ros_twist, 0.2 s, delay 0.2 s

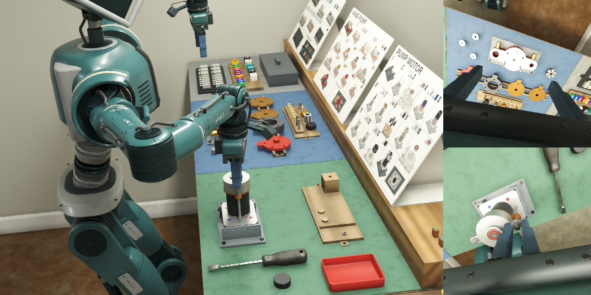R 321 -292 164, -1 0 -100, -26 -97 1, 16. L 327 349 302, 0 0 -100, 0 100 0, 110. Base. Camera 153 -1460 845, 10 89 -45, 98 -15 -8

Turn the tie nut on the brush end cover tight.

right_twist: {linear: {x: -0.002, y: -0.001, z: -0.002}, angular: {x: -0.01, y: 0.02, z: 0.28}}
right_gripper: {position: 0.010}
left_twist: {linear: {x: 0.000, y: 0.000, z: 0.000}, angular: {x: 0.00, y: 0.00, z: 0.00}}
left_gripper: {position: 0.110}
cmd_vel: {linear: {x: 0.000, y: 0.000}, angular: {z: 0.00}}
